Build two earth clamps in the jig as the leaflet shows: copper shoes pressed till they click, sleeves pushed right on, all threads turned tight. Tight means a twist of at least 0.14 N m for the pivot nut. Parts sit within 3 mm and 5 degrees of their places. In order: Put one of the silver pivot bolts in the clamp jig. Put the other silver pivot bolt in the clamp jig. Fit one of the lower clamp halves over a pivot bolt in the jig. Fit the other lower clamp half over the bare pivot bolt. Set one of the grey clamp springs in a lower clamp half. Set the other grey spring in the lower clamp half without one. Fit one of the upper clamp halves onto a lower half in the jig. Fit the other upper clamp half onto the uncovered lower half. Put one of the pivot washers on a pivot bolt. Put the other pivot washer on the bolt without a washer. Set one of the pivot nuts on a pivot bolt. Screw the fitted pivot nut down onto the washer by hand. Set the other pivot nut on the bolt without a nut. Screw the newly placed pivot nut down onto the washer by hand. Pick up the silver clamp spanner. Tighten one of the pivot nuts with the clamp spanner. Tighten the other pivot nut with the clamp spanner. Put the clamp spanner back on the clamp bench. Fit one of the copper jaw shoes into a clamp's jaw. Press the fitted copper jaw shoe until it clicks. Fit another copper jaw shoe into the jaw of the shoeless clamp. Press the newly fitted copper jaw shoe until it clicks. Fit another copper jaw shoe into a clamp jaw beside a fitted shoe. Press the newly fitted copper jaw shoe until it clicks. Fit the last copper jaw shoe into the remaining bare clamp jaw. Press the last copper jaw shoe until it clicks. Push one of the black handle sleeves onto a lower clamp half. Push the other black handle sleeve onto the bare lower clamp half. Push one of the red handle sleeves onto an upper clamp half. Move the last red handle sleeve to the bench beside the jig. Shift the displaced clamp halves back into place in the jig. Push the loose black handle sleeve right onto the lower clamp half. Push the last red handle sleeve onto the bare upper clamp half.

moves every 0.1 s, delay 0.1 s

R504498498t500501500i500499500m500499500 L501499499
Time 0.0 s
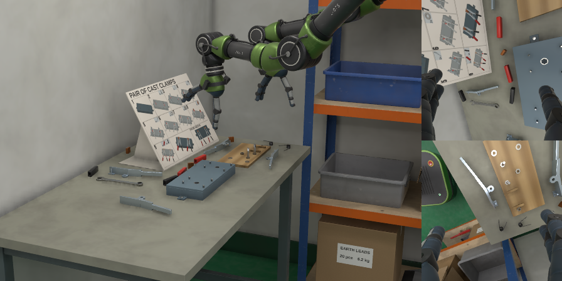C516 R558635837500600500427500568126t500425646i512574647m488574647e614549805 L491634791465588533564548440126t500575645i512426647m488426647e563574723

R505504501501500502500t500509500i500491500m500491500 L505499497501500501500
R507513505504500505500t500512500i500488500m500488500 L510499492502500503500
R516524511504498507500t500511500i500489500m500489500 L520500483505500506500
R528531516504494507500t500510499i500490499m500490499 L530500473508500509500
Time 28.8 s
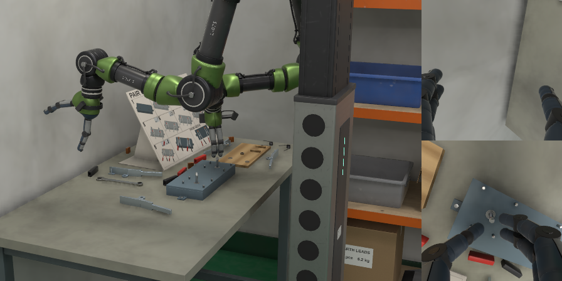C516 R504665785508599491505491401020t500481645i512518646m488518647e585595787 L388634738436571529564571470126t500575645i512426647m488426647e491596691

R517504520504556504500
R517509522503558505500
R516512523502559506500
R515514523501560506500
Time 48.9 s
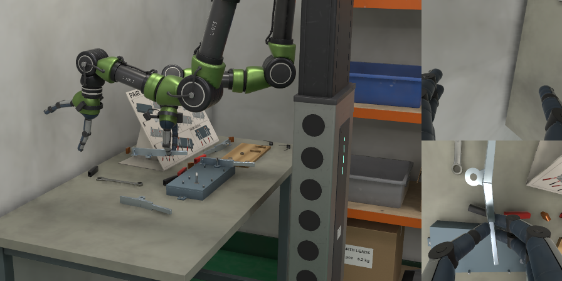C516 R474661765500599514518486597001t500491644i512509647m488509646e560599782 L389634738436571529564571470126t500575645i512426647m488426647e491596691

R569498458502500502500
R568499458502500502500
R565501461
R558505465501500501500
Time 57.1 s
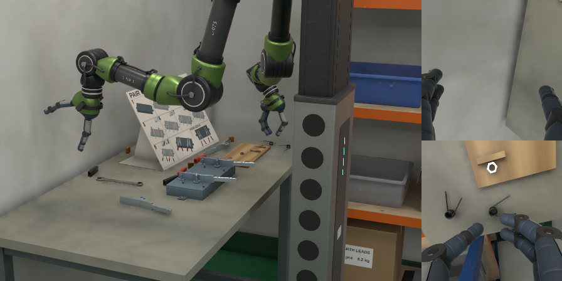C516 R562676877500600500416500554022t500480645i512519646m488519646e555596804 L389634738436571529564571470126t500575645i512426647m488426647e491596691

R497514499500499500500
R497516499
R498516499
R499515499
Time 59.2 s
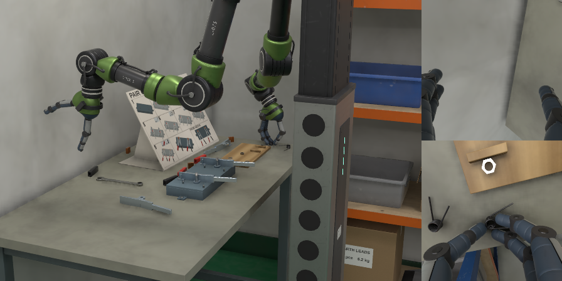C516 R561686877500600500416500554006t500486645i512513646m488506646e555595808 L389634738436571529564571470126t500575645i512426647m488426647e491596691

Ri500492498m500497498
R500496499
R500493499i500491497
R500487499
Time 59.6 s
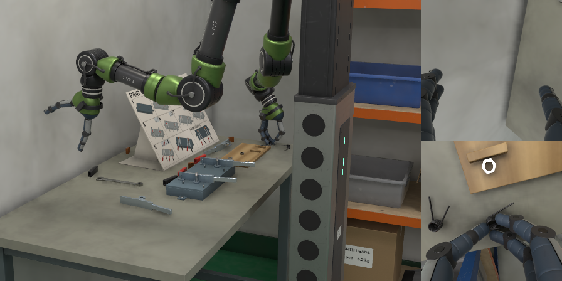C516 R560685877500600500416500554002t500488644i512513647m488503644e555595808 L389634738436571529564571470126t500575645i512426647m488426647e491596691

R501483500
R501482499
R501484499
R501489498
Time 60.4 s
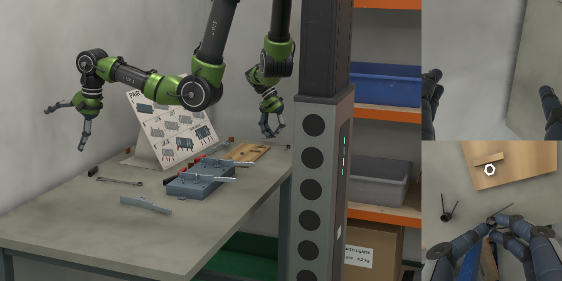C516 R560678877500600500416500554002t500488644i512513647m488503644e555596805 L388634738436571529564571470126t500575645i512426647m488426647e491596691

hold
R496488490500494500500
R489477478500487499500
R479463461500476498500
R471458447500467497500
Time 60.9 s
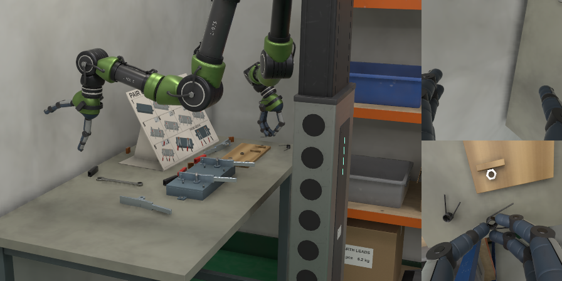C516 R558674874501600500411501546002t500488644i512513647m488503644e555598796 L389634738436571529564571470126t500575645i512426647m488426647e491596691

R465464436499460496500
R463477430498456496500t500504499i500490496
R462489428497454496500
R462496428496453496500
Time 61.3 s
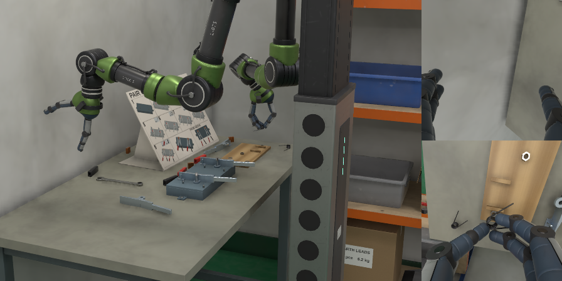C516 R546663853505600500400505501003t500488644i512513647m488503644e562598773 L388634738436571529564571470126t500575645i512426647m488426647e491596691

R462499428496453497500
R462500428495453498500
R463500428495453499500
R464500429494453500500
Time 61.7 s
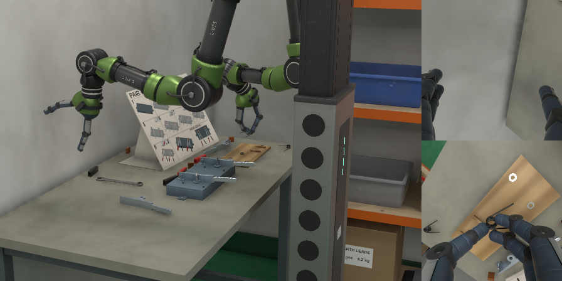C516 R532662829510599500415509449003t500488645i512512646m488503644e579595766 L388634738436571529564571470126t500575645i512426647m488426647e491596691

R464500429493452501500
R464500429492452501500
R464500429492452502500
R465501428492453503500
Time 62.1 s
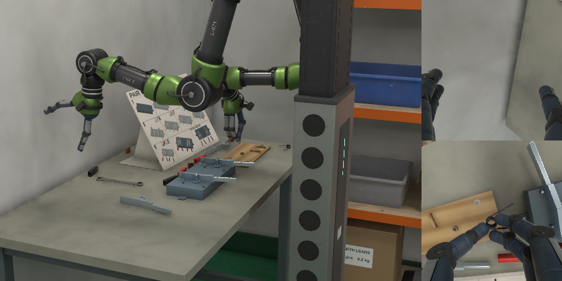C516 R519662806511599499455504411003t500488645i512512646m488503644e589593779 L388634738436571529564571470126t500575645i512426647m488426647e491596691

R465501428493453503500
R465500427493453503500
R465500427493453503500
R464500427493453504500
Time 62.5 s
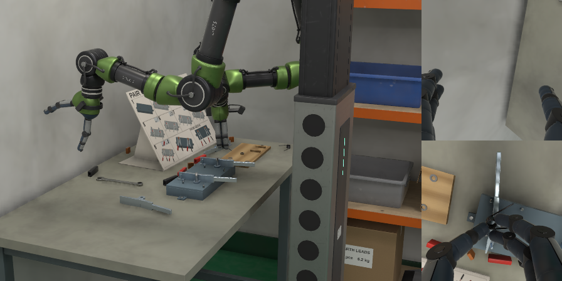C516 R505662779509600497515496401003t500488645i512512646m488503644e583595791 L388634738436571529564571470126t500575645i512426647m488426647e491596691

R464500427494453504500
R465500428495454504500
R467502432495457503500
R471505439496462503500
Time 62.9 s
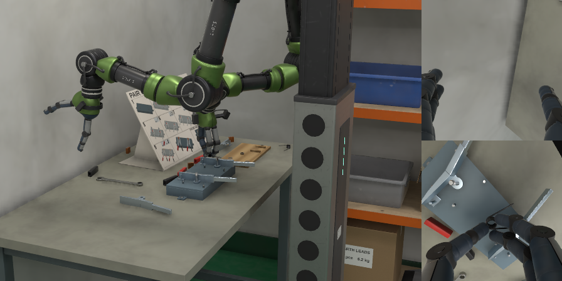C516 R494662758507600496559493419003t500488645i512512646m488503644e571597791 L388634738436571529564571470126t500575645i512426647m488426647e491596691

R479511456497472502500
R487515473498483501500
R495513488
hold
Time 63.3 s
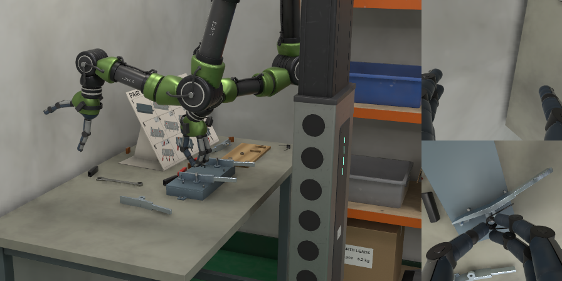C516 R486666744507600496581492441003t500488645i512512646m488503644e565598788 L388634738436571529564571470126t500575645i512426647m488426647e491596691

hold
R501500500499500501500
hold
hold
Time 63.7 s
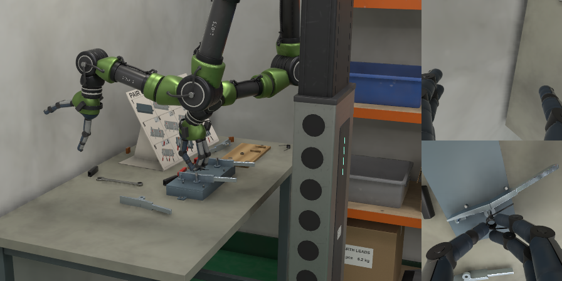C516 R486667744507600495581492442003t500488645i512512646m488503644e565598788 L388634738436571529564571470126t500575645i512426647m488426647e491596691

hold
R501501499501500501500
R501501499501500503500
R501502499501500504500
R502502500501500504500
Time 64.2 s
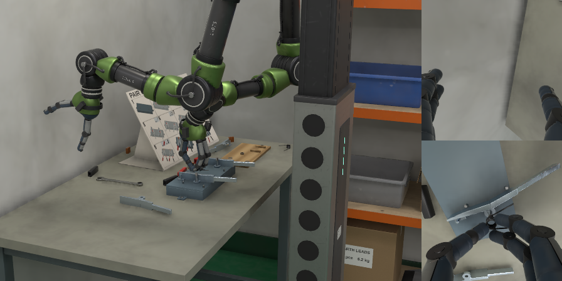C516 R486668744504600496581494442003t500488645i512512646m488503644e565598788 L388634738436571529564571470126t500575645i512426647m488426647e491596691

R502502500
R502502500
R501502500
R501503500
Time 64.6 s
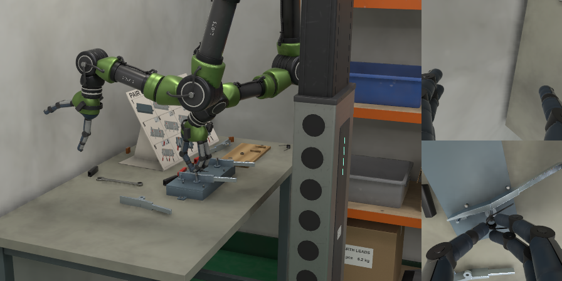C516 R486668744502600496582496442003t500488645i512512646m488503644e566598789 L388634738436571529564571470126t500575645i512426647m488426647e491596691

R500503500
R501503500
R501502500
hold
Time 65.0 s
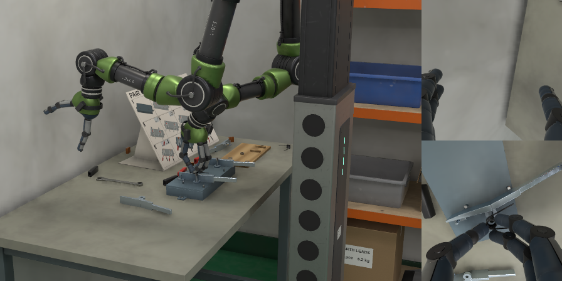C516 R486669744502600496582496442003t500488645i512512646m488503644e566598789 L388634738436571529564571470126t500575645i512426647m488426647e491596691

hold
hold
R501502500
R501505500
R501510500i500490495m500499500
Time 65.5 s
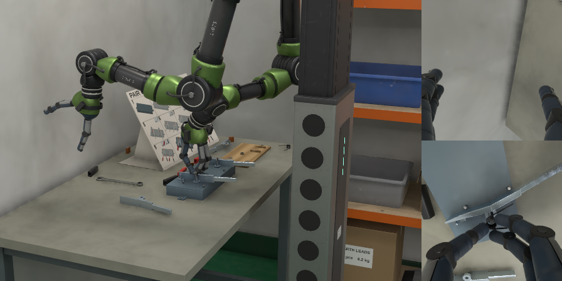C516 R486670744502600496582496442003t500488645i512512646m488503644e566598789 L388634738436571529564571470126t500575645i512426647m488426647e491596691

R501513500
R500512499
R501510499
R500506499
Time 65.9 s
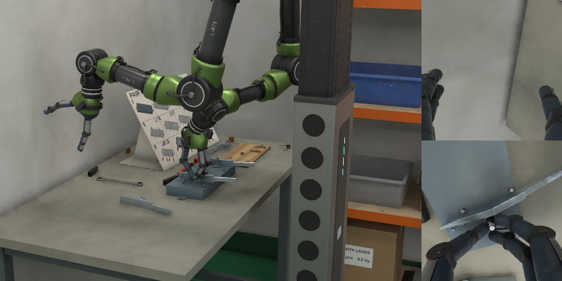C516 R486674744502600496582496442002t500487645i512512646m488502644e565598788 L388634738436571529564571470126t500575645i512426647m488426647e491596691

R501505500t500504499i500493498
Rt500501499i500498499
Rt500499500i500501500m500501500
Rt500498500i500502500m500503500
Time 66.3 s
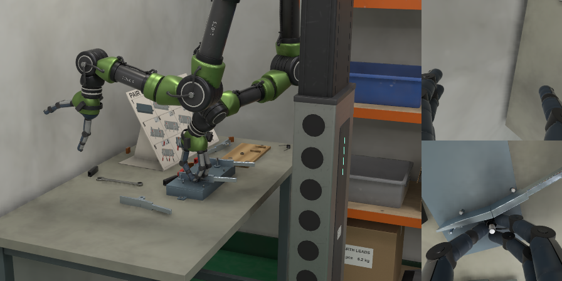C516 R486676744502600496582496442004t500486645i512513646m488502644e565598788 L388634738436571529564571470126t500575645i512426647m488426647e491596691

Rt500497500i500503500m500504500
Rt500496500i500504500m500505501
Rt500495500i500505500m500512502
Ri500503500m500512502
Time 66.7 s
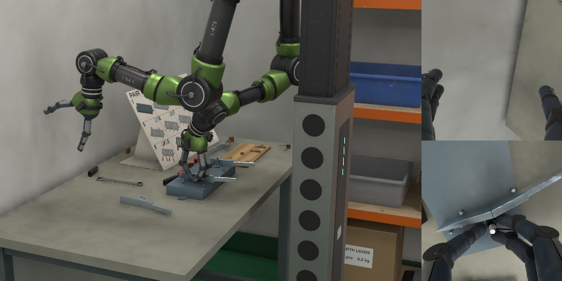C516 R486676744502600496582496442015t500482645i512518646m488511645e565598788 L388634738436571529564571470126t500575645i512426647m488426647e491596691

hold
Rm500506501
R501498500
R501489501
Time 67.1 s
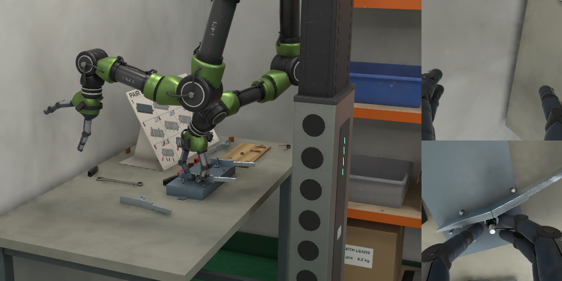C516 R486676744502600496582496442021t500480645i512518646m488518646e565598788 L388634738436571529564571470126t500575645i512426647m488426647e491596691

R503479504500502500500
R510472514500507499500
R519472528500514497500
R530480544500522495500
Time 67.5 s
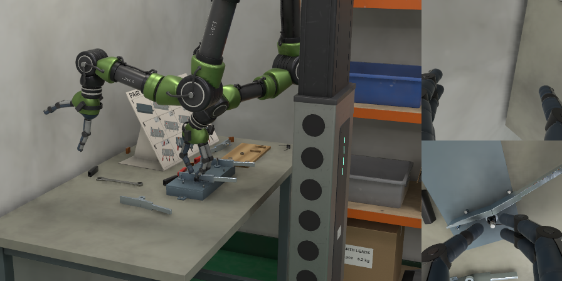C516 R489668748503600496577495437021t500480645i512518646m488518646e568598791 L388634738436571529564571470126t500575645i512426647m488426647e491596691

R536488556500528493500
R539495562500532491500
R539498564501534489500
R539499565501535488500
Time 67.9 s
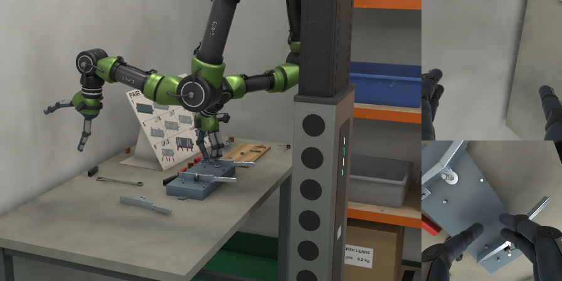C516 R503665770512599492545488412021t500480645i512518646m488518646e581595794 L389634738436571529564571470126t500575645i512426647m488426647e491596691

R539500565502535487500
R539501566502535486500
R538502566503534486500
R539502567504534486500
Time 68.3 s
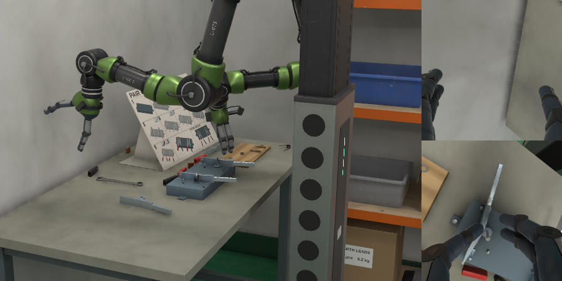C516 R515665790522597487509484402021t500480645i512518646m488518646e589593784 L388634738436571529564571470126t500575645i512426647m488426647e491596691

R540503567505534486500
R541503566506533488500
R542503566507532489500
R544502565508531493500
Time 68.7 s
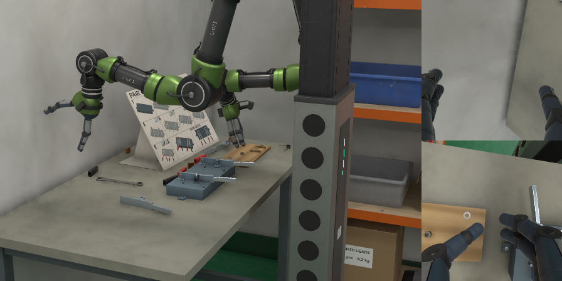C516 R529666812529594481468490406021t500480645i512518646m488518646e584594770 L388634738436571529564571470126t500575645i512426647m488426647e491596691

R546501564510530496500
R550500563512528500500
R552500562514527503500
R554499560515526506500
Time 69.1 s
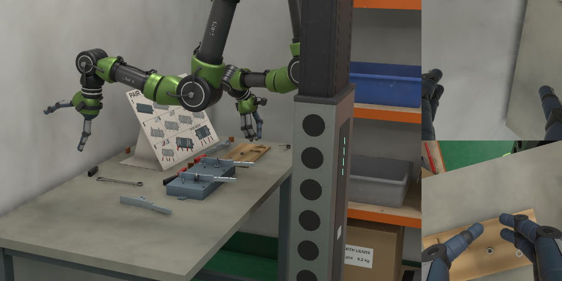C516 R545666833523595482438500422021t500480645i512518646m488518646e573595762 L388634738436571529564571470126t500575645i512426647m488426647e491596691

R555499559515526508500
R556499559514526510500
R555502559513526510500
R551512555512525509500
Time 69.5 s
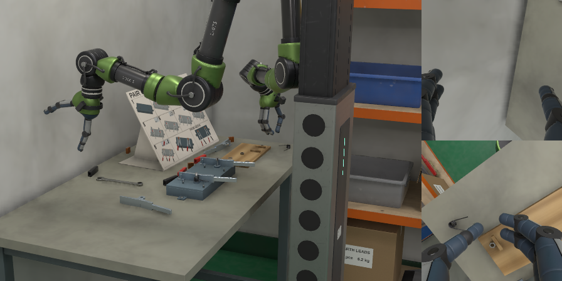C516 R563666852508599492416502445021t500480645i512518646m488518646e561597764 L388634738436571529564571470126t500575645i512426647m488426647e491596691

R545522549509522507500
R532526535506516505500
R519524522504509503500
R508515510
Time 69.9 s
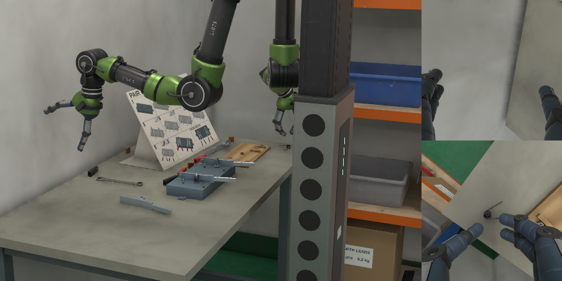C516 R575674865500600499407499464021t500480645i512518646m488518646e557599776 L388634738436571529564571470126t500575645i512426647m488426647e491596691

R503507503
hold
hold
hold
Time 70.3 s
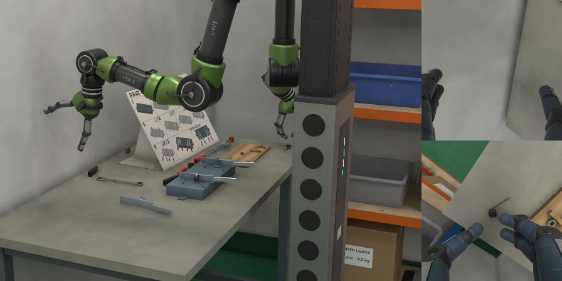C516 R576676866500600500406500465021t500480645i512518646m488518646e557599777 L388634738436571529564571470126t500575645i512426647m488426647e491596691

hold
R500505500
R499510500
R498515500
R498517500
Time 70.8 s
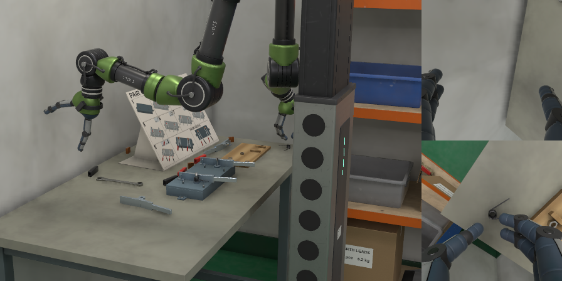C516 R575678866500600500406500465021t500480645i512518646m488518646e557599778 L388634738436571529564571470126t500575645i512426647m488426647e491596691

R499517499
R500515499
R500511500
R500508500
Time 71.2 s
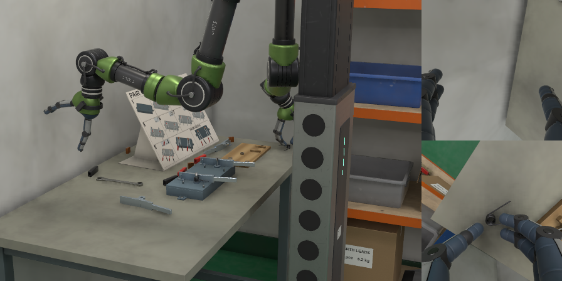C516 R575684866500600500406500465021t500480645i512518646m488518646e557599779 L388634738436571529564571470126t500575645i512426647m488426647e491596691

hold
R501502499
hold
Rt500504500i500497500m500497500
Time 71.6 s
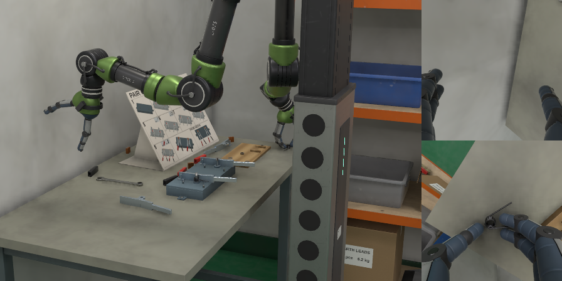C516 R575686867500600500406500465021t500480645i512518646m488518646e557599780 L388634738436571529564571470126t500575645i512426647m488426647e491596691

Ri500496500m500496500
Rt500504500m500496500
Rt500504500i500496500m500496500
Rt500504500i500496500m500496500
Rt500504500m500496500
